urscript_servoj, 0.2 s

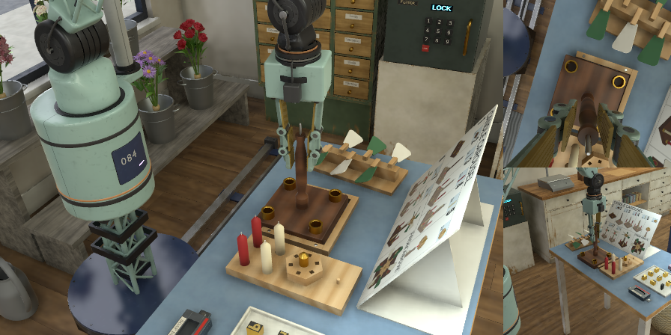R joints 2 31 116 0 33 76, 696 -24 1011, 0 0 -100, 98 21 0, 35. Torso joints 157. Camera 1117 -873 1666, -44 68 -58, 86 50 -7
servoj([0.0339, 0.5394, 2.0264, -0.0056, 0.5743, 1.3347])
rq_move(204)
set_torso([0.157])

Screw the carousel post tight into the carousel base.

servoj([0.0338, 0.5390, 2.0270, -0.0049, 0.5727, 0.9674])
